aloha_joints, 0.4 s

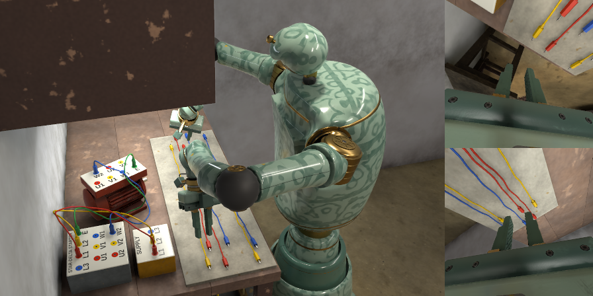R joints 109 45 -111 122 120 -124 43, 431 -276 151, 10 -45 -88, 96 -18 21, 22. L joints 113 32 -114 117 132 -120 57, 410 217 149, -2 46 -89, -92 -36 -16, 22. Torso joints 298. Base. Camera 474 1096 1020, -11 -82 -56, -99 13 0
[1.969, 0.563, -1.996, 2.046, 2.298, -2.095, 0.990, 0.20, 1.908, 0.788, -1.929, 2.133, 2.101, -2.171, 0.756, 0.20, 0.298, 0.000, 0.000, 0.000]

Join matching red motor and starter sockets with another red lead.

[1.870, 0.340, -2.155, 2.029, 2.346, -2.134, 1.070, 0.20, 1.756, 0.896, -2.016, 2.076, 1.899, -2.304, 0.541, 0.21, 0.298, 0.000, 0.000, 0.000]
